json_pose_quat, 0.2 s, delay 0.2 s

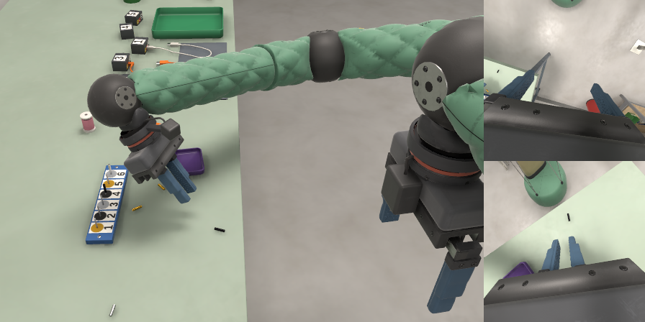R 850 -256 63, -48 25 -84, 49 87 -2, 18. L 630 118 284, 0 0 -100, 0 100 0, 110. Camera 864 421 686, -13 -76 -64, -98 17 0
{"right": {"position": [0.850, -0.256, 0.063], "rotation": [0.278, -0.246, -0.927, -0.063], "gripper": 0.018}, "left": {"position": [0.630, 0.118, 0.284], "rotation": [0.001, 0.000, -1.000, -0.001], "gripper": 0.110}}

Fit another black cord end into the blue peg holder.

{"right": {"position": [0.813, -0.220, 0.051], "rotation": [0.416, -0.228, -0.874, -0.102]}, "left": {"rotation": [0.001, 0.000, -1.000, 0.000]}}
